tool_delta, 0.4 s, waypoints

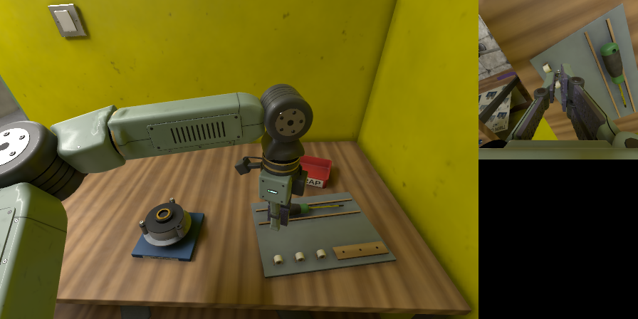R 56 393 319, -1 100 0, 41 1 91, 7. Base. Camera 511, -3 58 81, 100 6 0

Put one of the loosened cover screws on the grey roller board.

R384537534499499536493 B500500500
